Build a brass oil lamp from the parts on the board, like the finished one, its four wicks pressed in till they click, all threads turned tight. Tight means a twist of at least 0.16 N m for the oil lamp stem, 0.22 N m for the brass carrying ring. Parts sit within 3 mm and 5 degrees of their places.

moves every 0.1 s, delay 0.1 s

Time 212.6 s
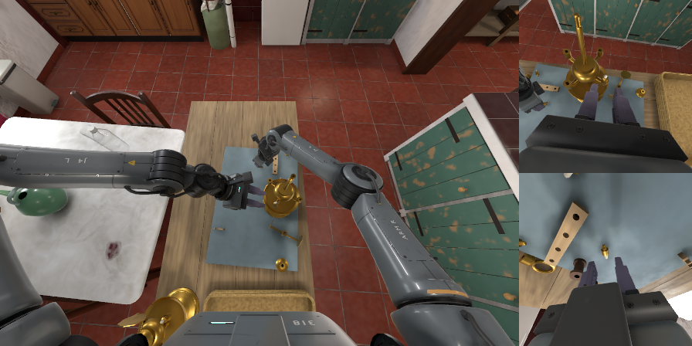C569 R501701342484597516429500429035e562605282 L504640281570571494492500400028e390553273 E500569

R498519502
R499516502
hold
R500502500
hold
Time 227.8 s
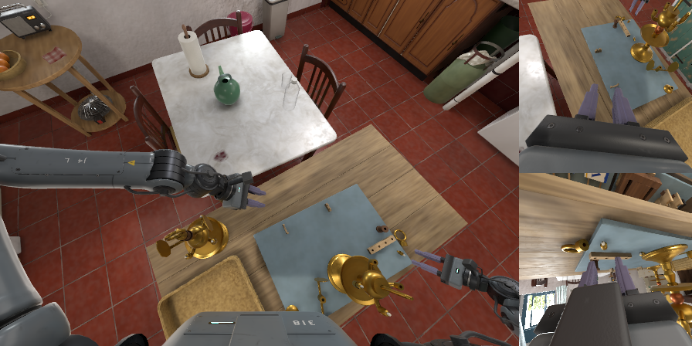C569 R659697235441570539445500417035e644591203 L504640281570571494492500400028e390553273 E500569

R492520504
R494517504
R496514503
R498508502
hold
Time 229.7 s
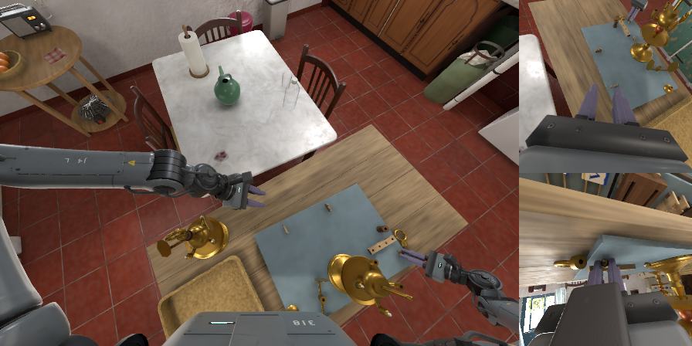C569 R655705238441570539445500417014e642596205 L503640281570571494492500400028e390553273 E500569

R493472500490509501500
R487476497485512501500
R483479497481515501500
R481479498479517502500
R481479498479517502500
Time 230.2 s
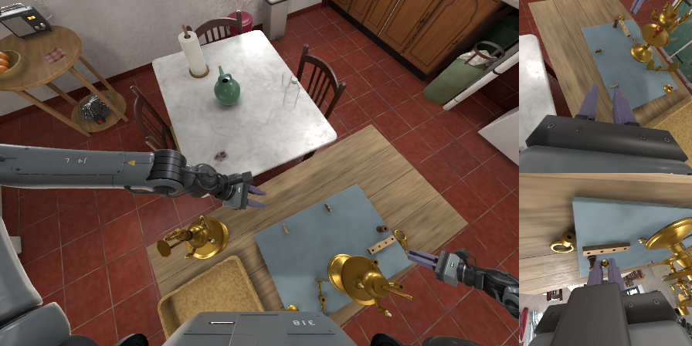C569 R650690238447578534430483431014e648565204 L504640281570571494492500400028e390553273 E500569

R482479498478517501500
R482480498478518501500
R481480498479518502500
R481479498479518502500
R482479498478518501500
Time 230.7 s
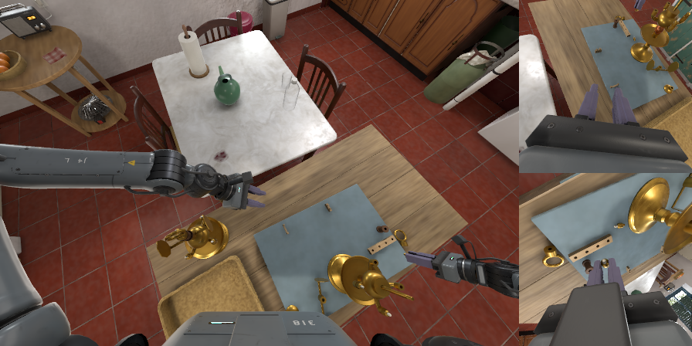C569 R640679236454587517413460470014e645546201 L504640281570571494492500400028e390553273 E500569

R482479498478518501500
R481479498479518502500
R480478498479518502500e497492497
R480478498479517502500e498495498
R481478499479517501500e499498501
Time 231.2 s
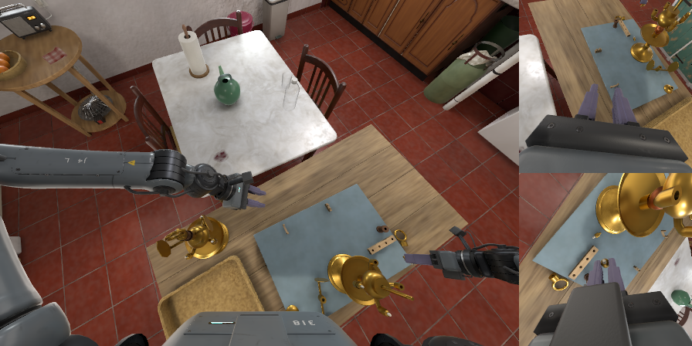C569 R630667235454589497412456518014e643538200 L504639281570571494492500400028e390553273 E500569

R481479499478518501500
R480478498478518502500
R479478498479518502500
R479478499479518501500
R479478499479518501500
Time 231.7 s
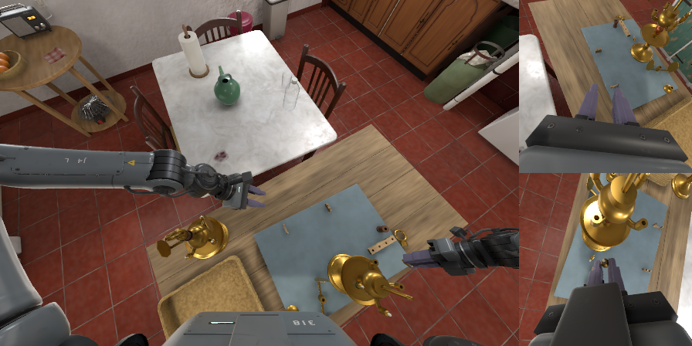C569 R619654234448583478427471562014e643537201 L504639281570571494492500400028e390553273 E500569

R478477499479518502500
R471483500481516502500
R459494501485512501500
R457503501490508501500
R468507501
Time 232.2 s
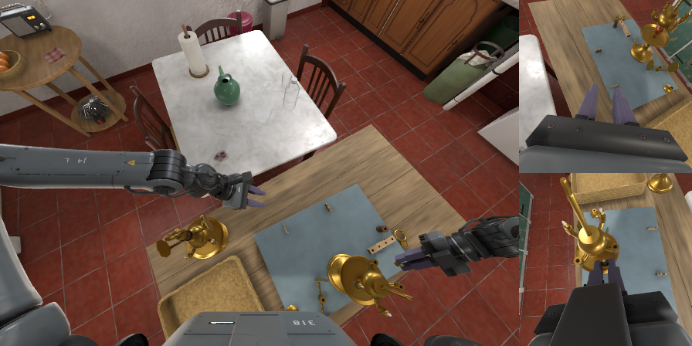C569 R603645234439572467450497587014e644541201 L504639281570571494492500400028e390553273 E500569

R483506501499501500500
R493503500
hold
hold
hold
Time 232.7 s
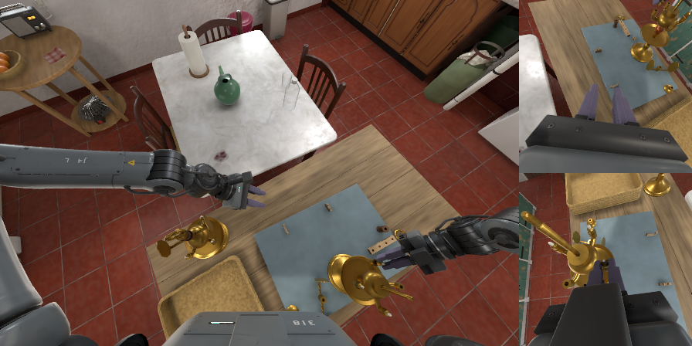C569 R594648234437570467453500588014e645545202 L504639281570571494492500400028e390553273 E500569

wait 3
R500501500
R500503500
R500505500
R500505500
R500505501
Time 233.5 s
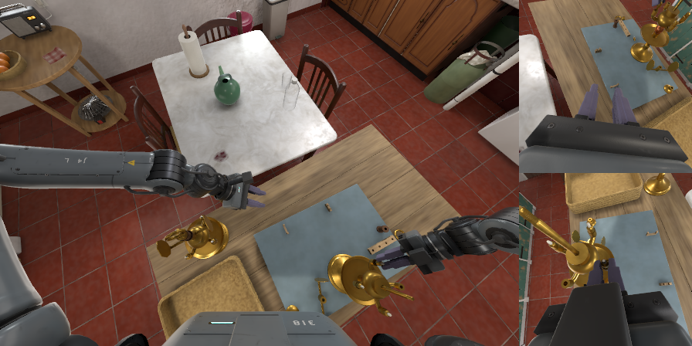C569 R594649234437570467453500588014e645545203 L504639281570571494492500400028e390553273 E500569

R500505501
hold
hold
hold
R499504500
R498507499
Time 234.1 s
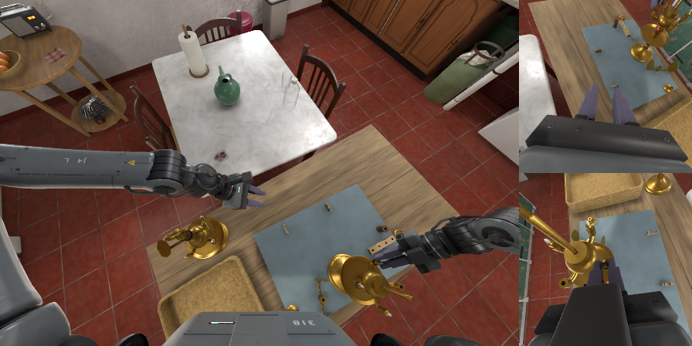C569 R594650234437570466453500588014e646547204 L504639281570571494492500400028e390553273 E500569

R498508499
R498508499
R498506499
R499505499
hold
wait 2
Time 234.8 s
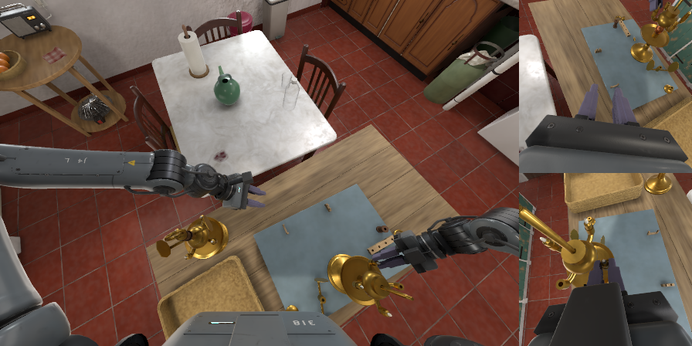C569 R593652234437570466453500588014e646549204 L504640281570571494492500400028e390553273 E500569

hold
hold
R500503500501500499515
R500501501
R500500501
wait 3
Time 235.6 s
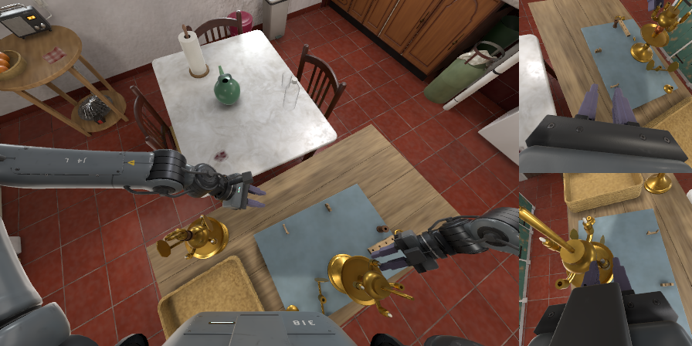C569 R593652235437570467453500588029e646548204 L504639281570571494492500400028e390552273 E500569

hold
hold
R508489504
R517480508500501500506
R527482510500502500500
R530493508500504500500
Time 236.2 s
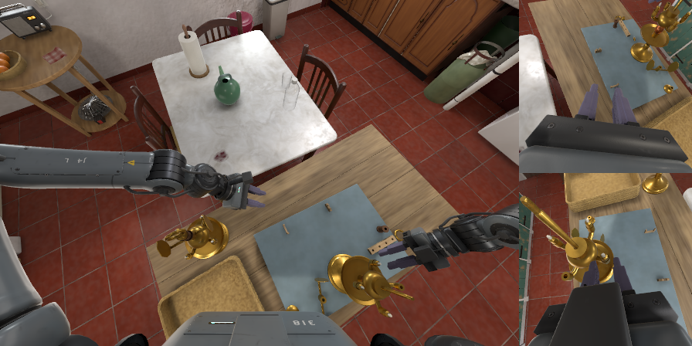C569 R598647237437571468454500589029e645545203 L504639281570571494492500400028e390552273 E500569

R526518501500507500500
R520542493499508501500
R516553490499509501500
R516554490500509500500
R518553491501509499500
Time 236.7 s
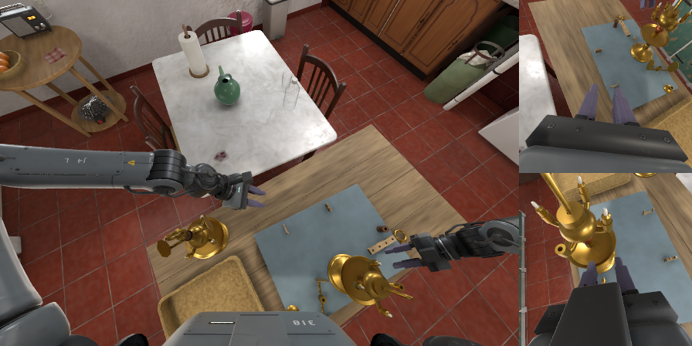C569 R611664235432569476467500594035e647551205 L504639281570571494492500400028e390553273 E500569

R517552491500510499500
R516550491500509499500
R515546492500508499500
R512535494500506499500
R508523496500504499500
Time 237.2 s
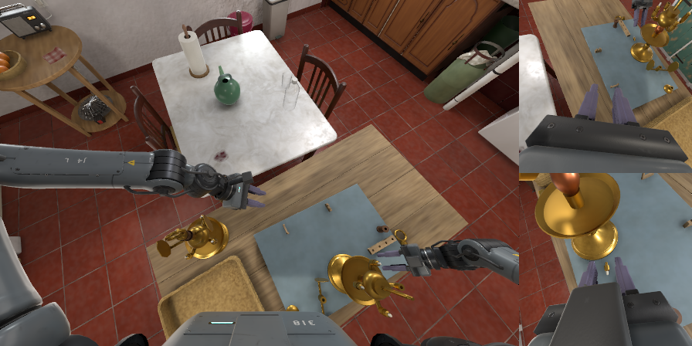C569 R620690231429570487482500598035e648569209 L504639281570571494492500400028e390552273 E500569

R504511498
R501503499500501500500
hold
hold
hold
hold
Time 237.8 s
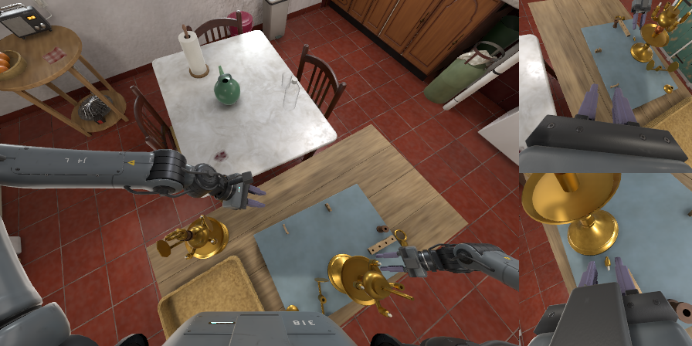C569 R621694230429570489485500599035e647573210 L504639281570571494492500400028e390553273 E500569

hold
R496509500
R492519500
R489522499
R491520499501500499500
R493517499
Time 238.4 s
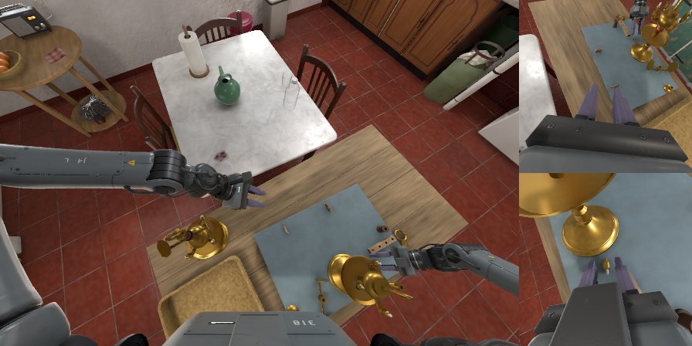C569 R618702230429570489485500599035e647579211 L504639281570571494492500400028e390553273 E500569

R495513498
R496507499
hold
hold
R500500500500500500465
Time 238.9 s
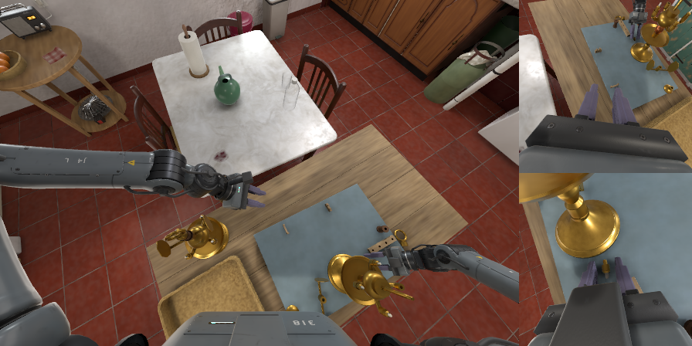C569 R616706229430570490485500599035e646583211 L504639281570571494492500400028e390553273 E500569

hold
hold
hold
hold
hold
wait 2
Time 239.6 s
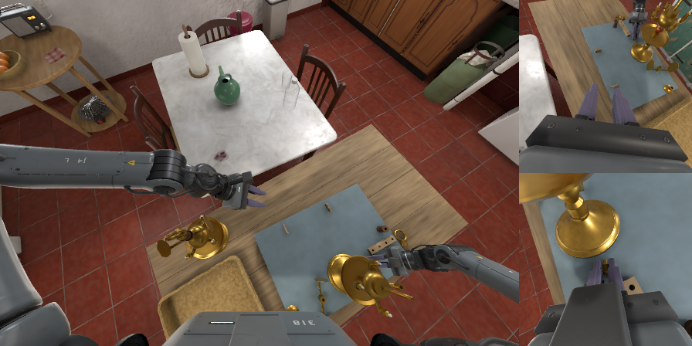C569 R616707229430570490485500599014e646583211 L504639281570571494492500400028e390553273 E500569

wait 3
R500501500
hold
hold
R501486500
R503471501
R515465506
R526466511
R538468516501499501500
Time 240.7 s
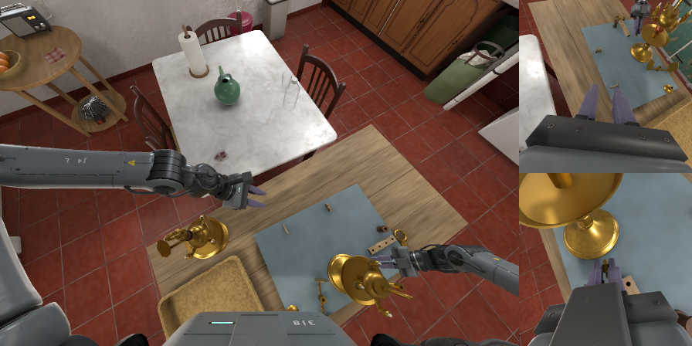C569 R618697230430571490485500599014e647574210 L504639281570571494492500400028e390553273 E500569

R543471518503497500500
R530474513509491498500
R513478505515485497500
R501483499519482496500
R496485497520481496500
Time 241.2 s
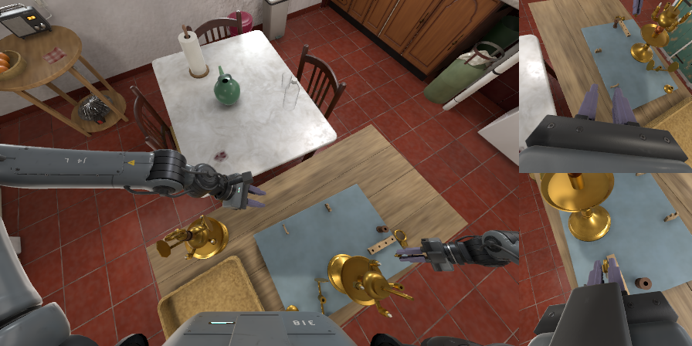C569 R634681237433574490472487595014e648566209 L504639281570571494492500400028e390553273 E500569

R493486496520481496500e497471489
R493486497520481496500e496472488
R493486497520482496500e495473489
R493485497519482497500e494473490
R493485497519482497500e494476490
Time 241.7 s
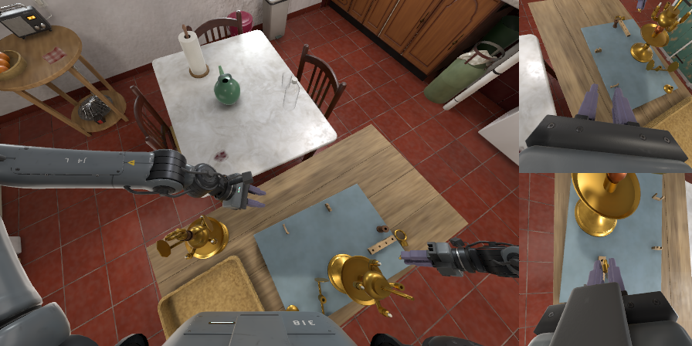C569 R631674235442581497440459568014e646549203 L504639281570571494492500400028e390553273 E500569

R493486497519481496500
R493485497520481496500
R493485497520482496500
R493485497520482496500
R492485498520481497500
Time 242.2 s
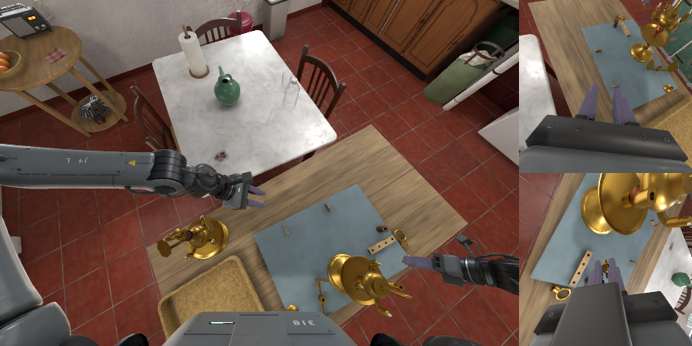C569 R627666234447584508419447524014e642536198 L504640281570571494492500400028e390553273 E500569

R492485498519481497500
R492485497519482496500
R492484497520482496500
R492484497520481496500
R492484497519481496500
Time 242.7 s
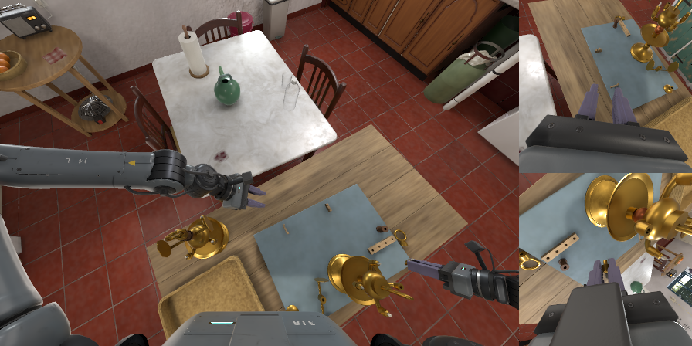C569 R623657232448583521415453475014e637526194 L504640281570571494492500400028e390553273 E500569

R492484497519482497500
R492484497520482497500
R491484497520481496500
R491485496520481496500
R489486493519482497500
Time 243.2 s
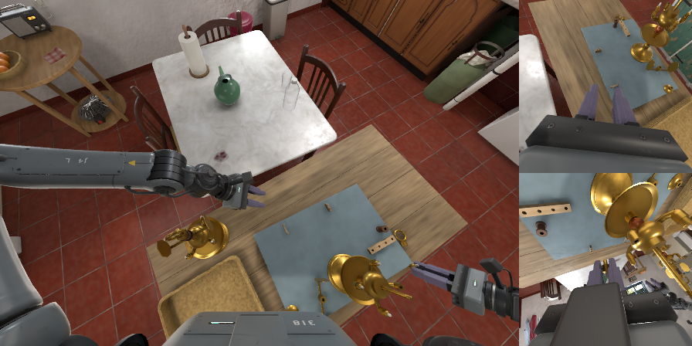C569 R619648231445577532429477433014e633520192 L504640281570571494492500400028e390553273 E500569

R485494481516485497500
R481503469512489497500e500502497
R483508471506494499500e502505498
R489508480e503506500
R495504489500499500500
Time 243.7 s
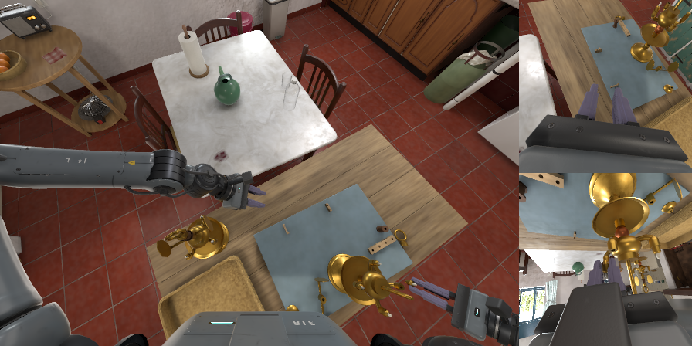C569 R611646220440571538447500415014e632519191 L504640281570571494491500400028e390553273 E500569

hold
hold
hold
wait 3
R500502500
R500503500
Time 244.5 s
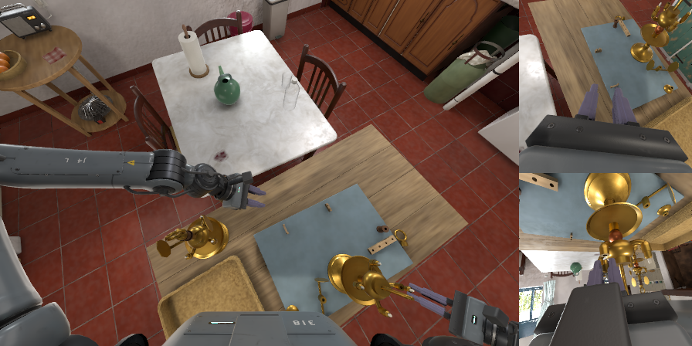C569 R609647217440571537448500415014e632519191 L504639281570571494492500400028e390552273 E500569

R500504500
R500506500
R500506500
R500505500
R500503500
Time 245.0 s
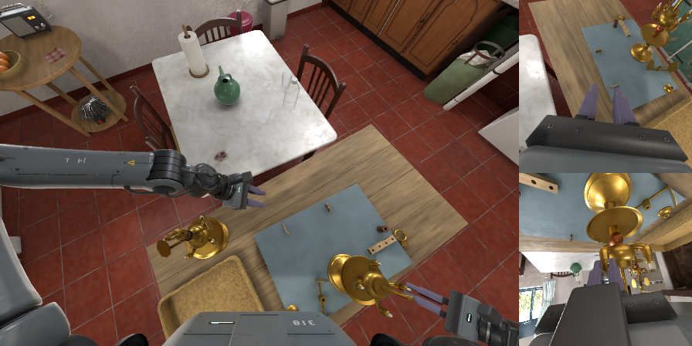C569 R609650217440571537448500415014e634522191 L504639281570571494492500400028e390552273 E500569

hold
hold
R500504500
R499507500
R498509501
R498509501
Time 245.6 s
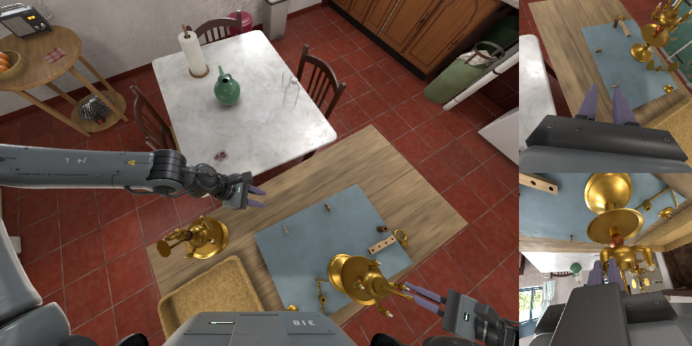C569 R609651217439570537448501415014e635524191 L504639281570571494492500400028e390552273 E500569

hold
R498506500
hold
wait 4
R499503500499500499515
R500501500
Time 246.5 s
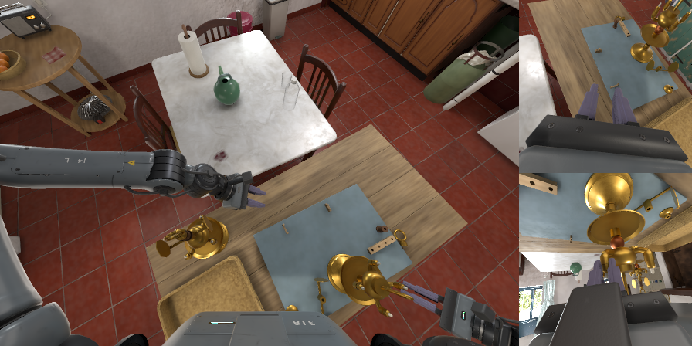C569 R609652217439570538448500415014e636525191 L504639281570571494492500400028e390553273 E500569

hold
hold
R500500500
hold
hold
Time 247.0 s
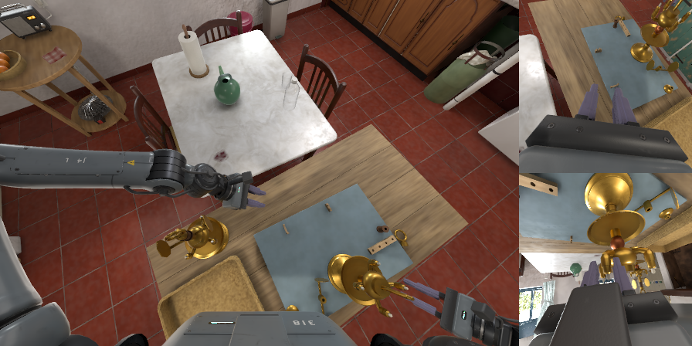C569 R609652217439570537448500415029e636524191 L504639281570571494492500400028e390552273 E500569

hold
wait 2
R506492496
R513483492
R518477490
R518475489
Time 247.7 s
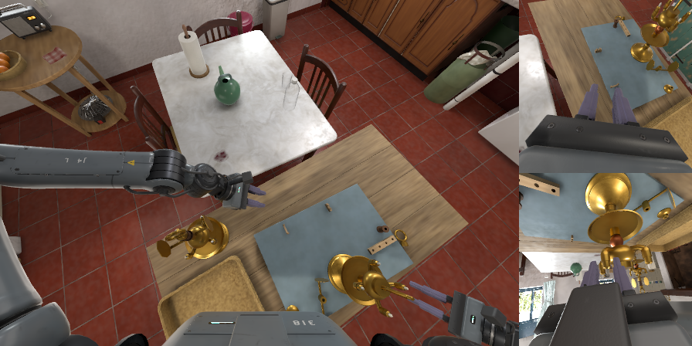C569 R612649216439570537448500415029e633521191 L504639281570571494492500400028e390552273 E500569

R514480491
R510487494
R505493497
hold
hold
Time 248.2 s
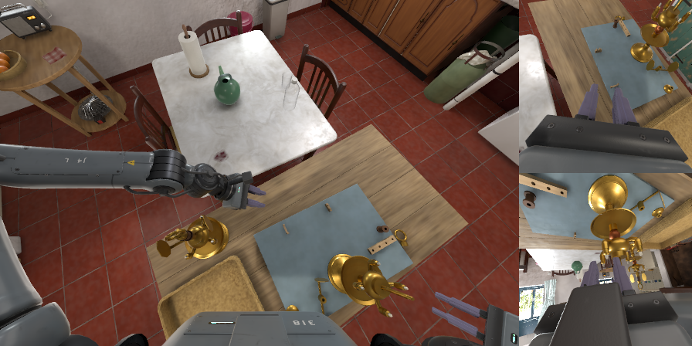C569 R619639212439570537448500415029e628514190 L504639281570571494492500400028e390552273 E500569

hold
B499501497
B498506490
B496512479
B494518467
B492523457
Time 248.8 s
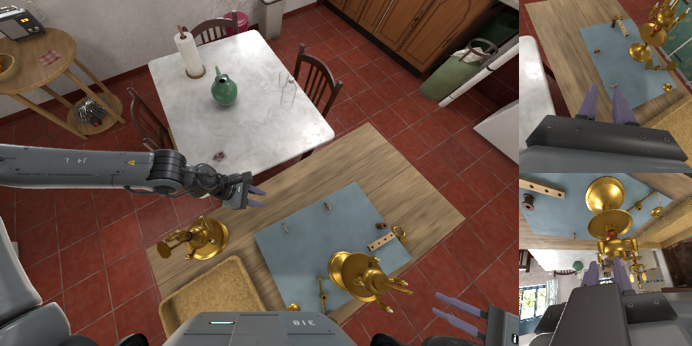C569 R619639212439570537448500415029e628514190 L504639281570571494491500400028e390552273 E500569

B491529448
B489533440
B488537433
B488540428
B488542424
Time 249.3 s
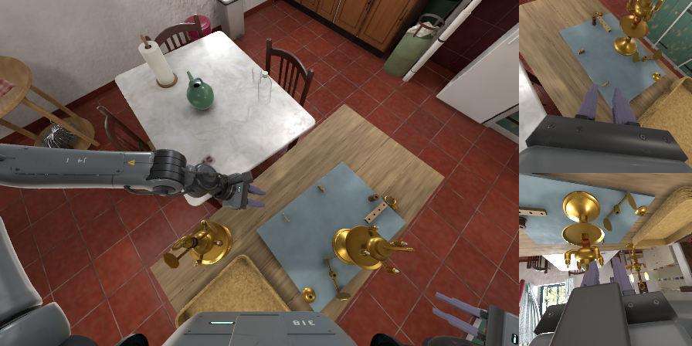C569 R619639212439570537448500415029e628514190 L504639281570571494491500400028e390552273 E500569

B487542422
B487542423
B488542425
B488540428
B489537433
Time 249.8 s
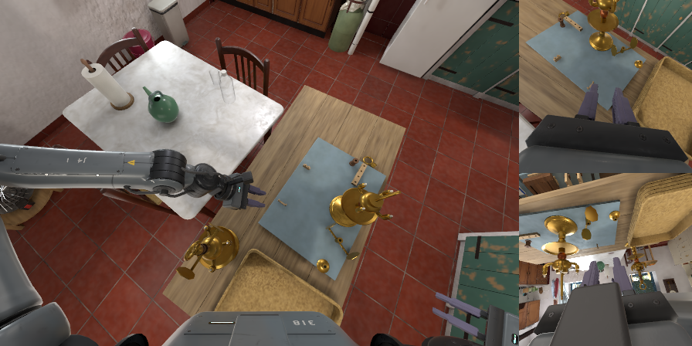C569 R619639211439570537448500415029e628514190 L504639281570571494491500400028e390552273 E500569

B490533439
B491528447
B492523457
B494518467
B496512477
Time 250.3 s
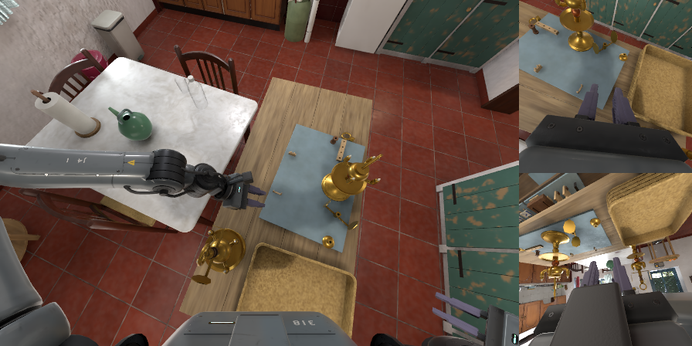C569 R619639211439570537448500415029e628514190 L504639281570571494491500400028e390552273 E500569

B498506488
hold
hold
hold
hold
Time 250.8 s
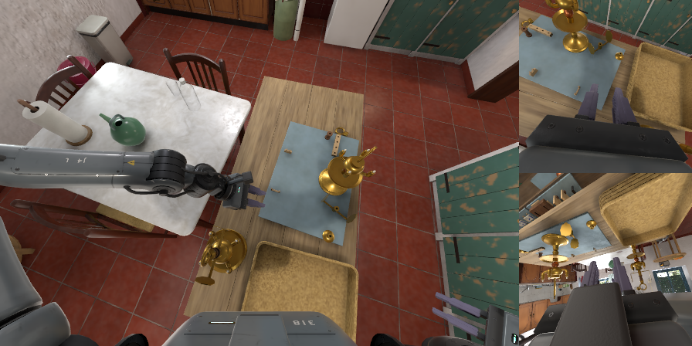C569 R619639212439570537448500415029e628514190 L504639281570571494492500400028e390552273 E500569

R499501500499501500517
R497504504496505502500
R495508508492510504500
R492513511487515505500
R490516513484518506500
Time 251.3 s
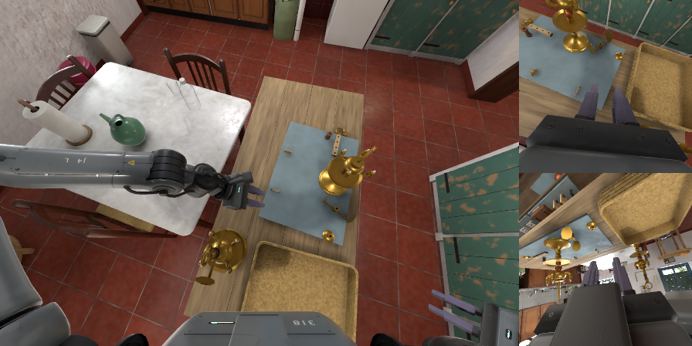C569 R617641213440571537442493419032e629515189 L504639281570571494492500400028e390552273 E500569

R488517514483520507500
R489517514483521508500
R489516514483520507500
R489516513482520507500
R488516514482520507500
